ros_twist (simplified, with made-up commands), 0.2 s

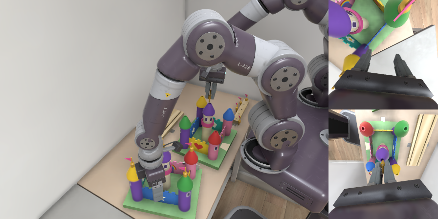R 387 5 267, 1 0 -100, 89 46 1, 12. L 271 422 170, -1 -1 -100, -92 40 1, 64. Base. Camera -78 678 784, 60 -54 -59, -68 -73 -3

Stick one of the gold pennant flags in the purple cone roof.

right_twist: {linear: {x: 0.002, y: -0.006, z: 0.001}, angular: {x: 0.00, y: 0.00, z: 0.00}}
right_gripper: {position: 0.000}
left_twist: {linear: {x: 0.001, y: -0.007, z: 0.003}, angular: {x: 0.00, y: 0.00, z: 0.00}}
left_gripper: {position: 0.064}
cmd_vel: {linear: {x: 0.000, y: 0.000}, angular: {z: 0.00}}
